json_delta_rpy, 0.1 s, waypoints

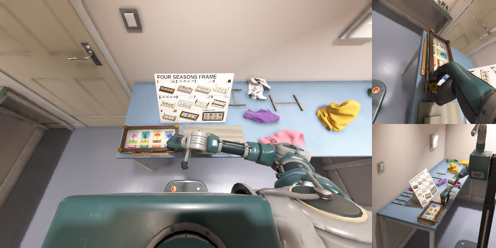R 311 52 835, 1 1 -100, 37 93 1, 29, tips 14 25 124, 24 69 125, 5 69 124, -10 40 66, -21 39 59. Base. Head 0 62. Camera 116 -3 1496, 47 0 -88, 0 -100 0

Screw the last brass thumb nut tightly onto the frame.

{"arm": {"position": {"x": 0.4, "y": -0.1, "z": -0.8}, "rotation": {"roll": -0.3, "pitch": 0.0, "yaw": 18.0}, "thumb": {"thumb_x": -0.1, "thumb_y": -0.3, "thumb_z": -0.3}, "index": {"index_x": 0.0, "index_y": 0.2, "index_z": 0.0}, "middle": {"middle_x": 1.0, "middle_y": 0.4, "middle_z": 0.5}, "ring": {"ring_x": -0.1, "ring_y": 0.0, "ring_z": -0.4}, "little": {"little_x": 0.6, "little_y": 0.1, "little_z": 0.0}}, "base": {"forward": 0.2, "left": 0.3, "turn_left": 0.0}, "head": {"pan": -0.4, "tilt": -0.1}}
